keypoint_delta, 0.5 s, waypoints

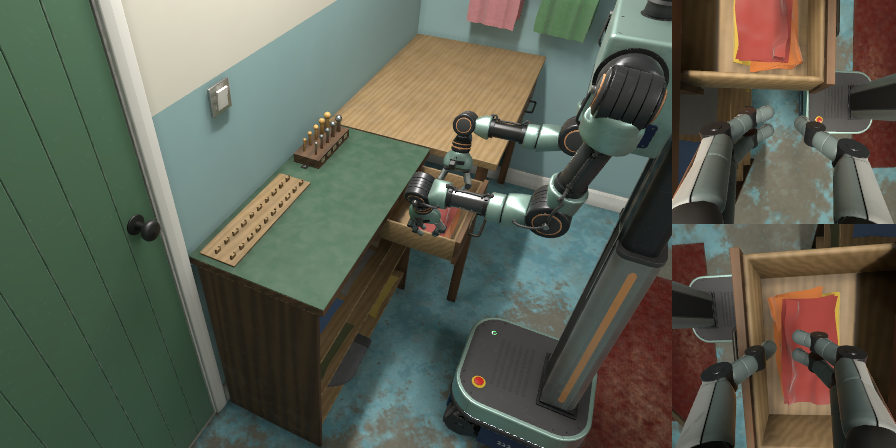R 385 997 1298, -9 96 -28, -90 4 43, 17, tips 0 -17 145, 12 17 146, -12 16 146. L 283 996 1116, 24 91 33, 88 -6 -47, 22, tips 0 20 146, 12 -19 147, -12 -19 147. Base. Camera 1828, 0 66 75, 100 -1 0

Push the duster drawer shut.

R577503480460506530483498521t500506500i500494501m500493500 L500500500504499497497500501t500500500i500500500m500500500 B500500500
